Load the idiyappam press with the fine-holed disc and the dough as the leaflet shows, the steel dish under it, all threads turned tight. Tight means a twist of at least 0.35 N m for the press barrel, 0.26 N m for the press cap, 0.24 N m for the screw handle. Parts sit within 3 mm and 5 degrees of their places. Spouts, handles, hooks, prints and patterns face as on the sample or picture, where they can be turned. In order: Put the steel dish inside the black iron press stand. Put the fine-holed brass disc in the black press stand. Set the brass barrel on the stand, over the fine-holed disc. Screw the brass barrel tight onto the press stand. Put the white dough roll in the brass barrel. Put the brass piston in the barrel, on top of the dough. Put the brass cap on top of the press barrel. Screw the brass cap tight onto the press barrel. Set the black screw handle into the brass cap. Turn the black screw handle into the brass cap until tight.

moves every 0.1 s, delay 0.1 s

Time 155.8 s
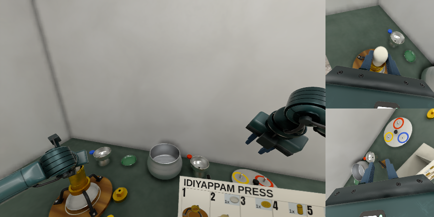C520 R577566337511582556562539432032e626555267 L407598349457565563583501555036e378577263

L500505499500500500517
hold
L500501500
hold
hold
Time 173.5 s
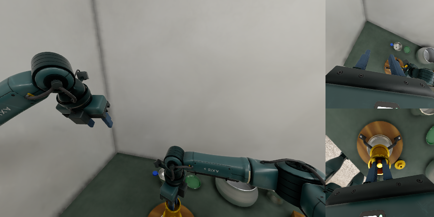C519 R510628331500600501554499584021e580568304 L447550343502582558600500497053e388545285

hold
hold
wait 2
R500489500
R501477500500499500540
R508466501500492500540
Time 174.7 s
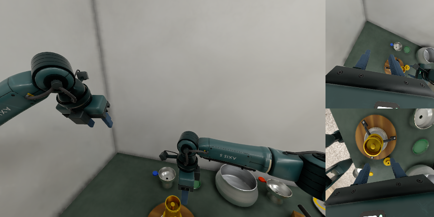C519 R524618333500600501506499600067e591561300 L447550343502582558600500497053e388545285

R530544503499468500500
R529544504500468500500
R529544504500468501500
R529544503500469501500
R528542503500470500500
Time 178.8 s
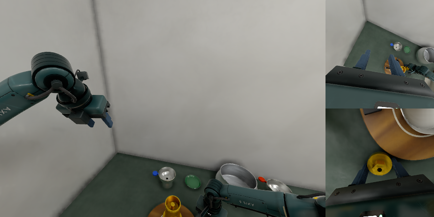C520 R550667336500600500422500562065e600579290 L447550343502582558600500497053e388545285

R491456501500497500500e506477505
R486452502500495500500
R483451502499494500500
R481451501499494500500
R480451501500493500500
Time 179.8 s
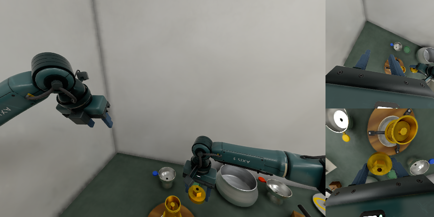C519 R530618337500600500409500542065e593558300 L447550343502582558600500497053e388545285

R455495497500484500500
R464504497500487500500
R476506497500491501500
R488504498
hold
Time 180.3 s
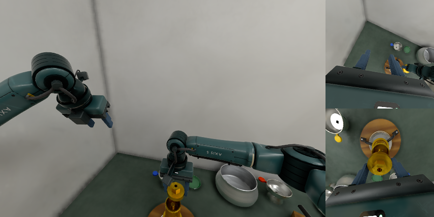C520 R511616335500600500402500520065e580558305 L447550343502582558600500497053e389545285

R500500500500500500500
hold
R500500499
R499505495
R498511490501501500500
R498514491
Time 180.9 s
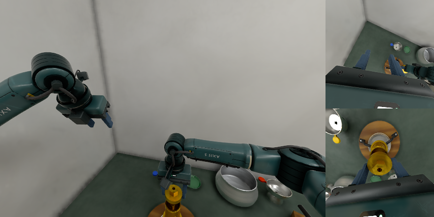C520 R511619333500600501402500520065e580559305 L447550343502582558600500497053e388545285

R499513494
R500513497
R500511499
R499506500
R500502500
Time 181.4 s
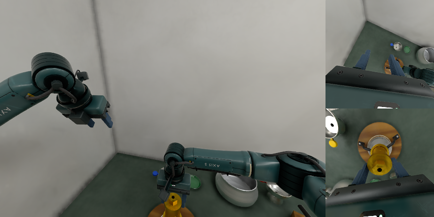C519 R510625331500600501402500521065e580562305 L447550343502582558600500497053e388545285

hold
hold
R500501500501512499500
R500501500501526499500
R500501500500540499500
R500501500500550499500
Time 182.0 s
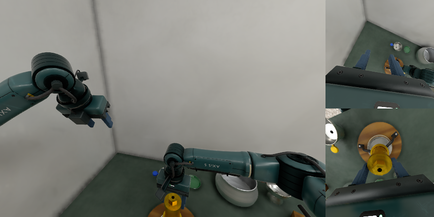C519 R510625331500600501411499545065e580563304 L447550343502582558600500497053e388545285

R500501500500554499500
R500501500500555499500
R500501501500555499500e499501500
R500501501500555499500
R500501501499556499500
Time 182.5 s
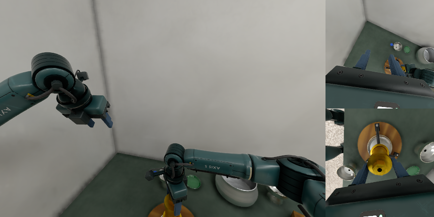C519 R510625331500600502491498600065e580565304 L447550343502582558600500497053e388545285

R499501501499556500500
R499500501499555500500
R499500501499555500500
R500500501499556500500
R500500502499556500500
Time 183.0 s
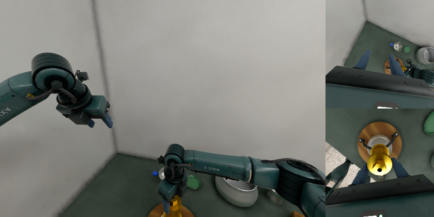C519 R510625331500600502582499557065e580568303 L447550343502582558600500497053e388545285

R500500502499555500500
R500500502500555500500
R500500502500556500500
R500500502500556500500
R500500502500556500500
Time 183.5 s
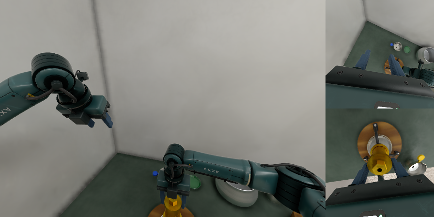C519 R510625331500600501591500458065e579572303 L447550343502582558600500497053e388545285

R500500502500554500500
R501500502500544500500
R501499502500532500500
R501498501500518500500
R501496501
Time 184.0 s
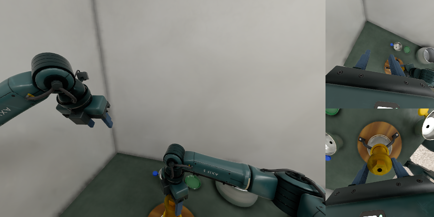C519 R510625331500600501534501406065e579575302 L447550343502582558600500497053e389545285

hold
hold
R501496501500500500510
R501496501500500500509
hold
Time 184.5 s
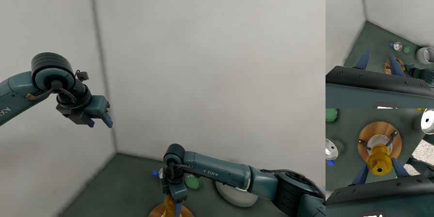C519 R510625331500600501531501405074e579575302 L447550343502582558600500497053e388545285

hold
hold
R500503500
R500505500500498500500
R500504500500489500500
R500502500500476500500
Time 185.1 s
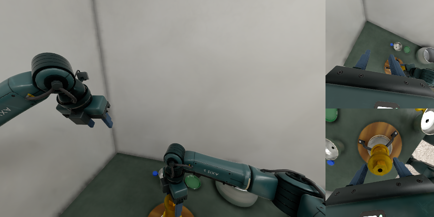C519 R510626331500600501535501406074e579575302 L447550343502582558600500497053e388545285

R500500500500462500500
R500500500500451500500
R500500501500446500500
R500500500500445500500
R500500500500444500500
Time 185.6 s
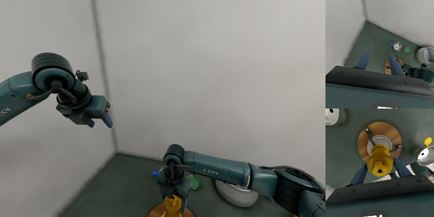C519 R510626331500600501592500462074e579572303 L447550343502582558600500497053e388545285

R500500500500444500500
R500500500500445501500
R500500500500445501500
R500499500500445500500
R500500500500445500500
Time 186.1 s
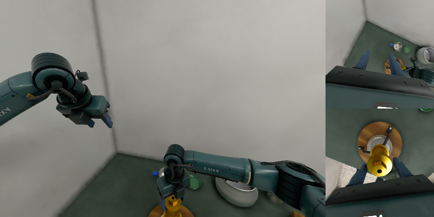C519 R510626331500600501580499561074e580568303 L447550343502582558600500497053e388545285

R500500500500445500500
R500500500500445500500
R500500500500445500500
R500500500500445500500
R500500500499445500500
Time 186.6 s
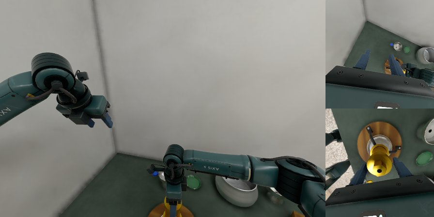C519 R510626331501600502488498599074e580565304 L447550343502582558600500497053e388545285

R500500500499444500500
R500500500500444501500
R500500500500445501500
R500500500500445500500
R500500500500445500500
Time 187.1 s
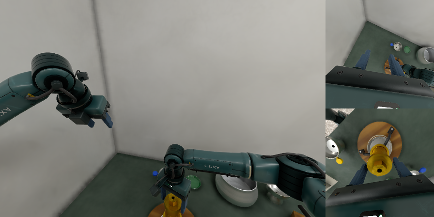C519 R510626331500600501408500540074e580563305 L447550343502582558600500497053e388545285

R500500500500445500500
R500500500500447500500
R500500500500456500500
R500500500500468500500
R500500500500483500500
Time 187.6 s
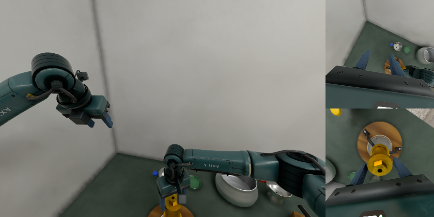C519 R510626331500600501413501450074e580561305 L447550343502582558600500497053e388545285

hold
hold
R500500500500500500460
R500500500500500500460
R500500500500500500460
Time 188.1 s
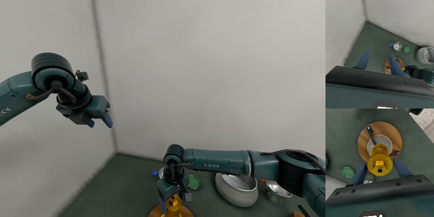C519 R510626331500600501418501442066e579561305 L447550343502582558600500497053e388545285

R501500500500500500490
R501500500500504500490
R501500500500522500490
R501500500500541500500
R500500500500551499500
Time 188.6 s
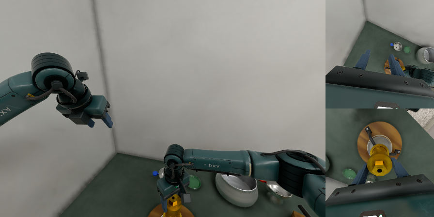C520 R510626331500600501408500462065e580562305 L447550343502582558600500497053e389545285

R500500500500554499500
R500500500500555499500
R500499500500556499500e500500500
R500499500500556500500
R500499500500555500500
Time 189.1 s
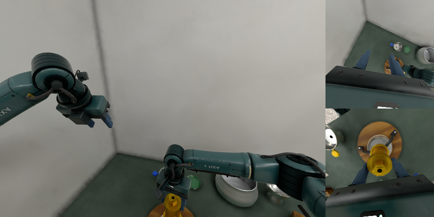C520 R510626331500600502420499559065e580563304 L447550343502582558600500497053e388545285

R500499500500555499500
R500499501500555500500
R500499501499555500500
R500499501499555500500
R499499501499555500500
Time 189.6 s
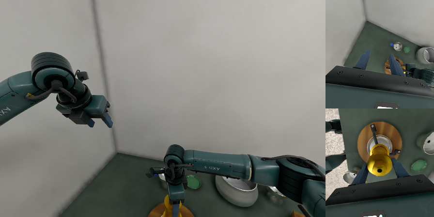C519 R510626331500600502510498599065e580566304 L447550343502582558600500497053e388545285

R499499501500556500500
R500499501499556500500
R500499501499555500500
R500499502500555500500
R500499502500556500500
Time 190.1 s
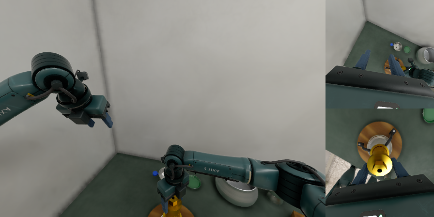C519 R510626331500600502591499542065e580569303 L447550343502582558600500497053e389545285

R500498502500556500500
R500498502500555500500
R500498502500555500500
R500498502500555500500
R500498502500554500500
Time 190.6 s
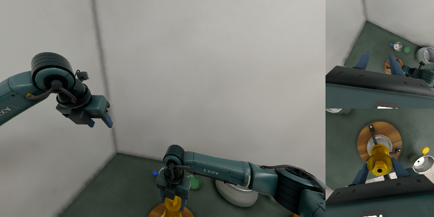C519 R510626331501600501582500442065e579573302 L447550343502582558600500497053e388545285

R501498502500549500500
R501498502500530500500
R501498501500511500500
hold
hold
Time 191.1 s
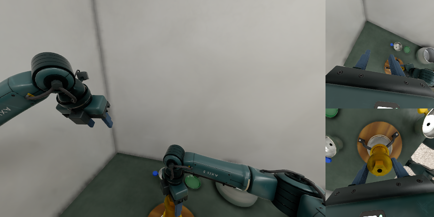C520 R510626331500600501537501407065e579575301 L447550343502582558600500497053e389545285

R501498501500500500510
R501498501500500500509
hold
R500500500
R500500500500496500500
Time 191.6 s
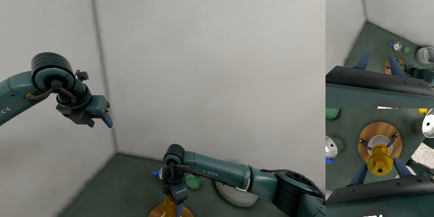C519 R510626331500600501537501407074e579575302 L447550343502582558600500497053e388545285

R500500500500478500500
R500501500500459500500
R500500500500449500500
R500500500500446500500
R500500500500445500500
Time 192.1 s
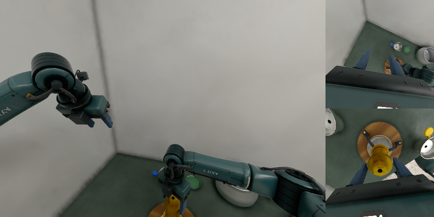C519 R510626331501600502584500446074e579572302 L447550343502582558600500497053e388545285

R500500500500445500500
R500500500500445500500
R500500500499444500500
R500500500499444500500
R500500500500445501500
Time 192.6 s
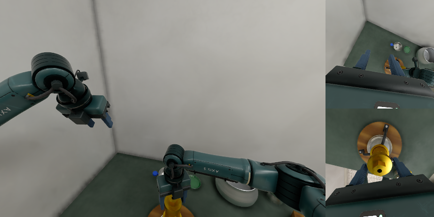C519 R510626331501600501589499546074e579568303 L447550343502582558600500497053e388545285

R500500500500445501500
R500499500500445500500
R500500500500445500500
R500500500500445500500
R500500500500445500500
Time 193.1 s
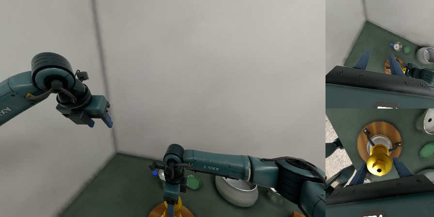C519 R510626331501600501505499600074e580565304 L447550343502582558600500497053e388545285

R500500500500445500500
R500500500500445500500
R500500500500445500500
R500500500499444500500
R500500500499444500500
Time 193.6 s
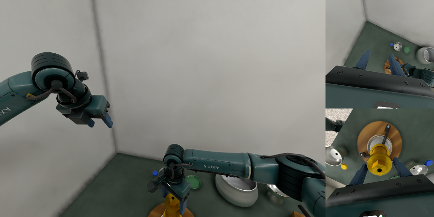C519 R510626331501600502417500555074e579563305 L447550343502582558600500497053e388545285

R500500500500445501500
R500500500500445501500
R500500500500446500500
R500500500500452500500
R500500500500470500500
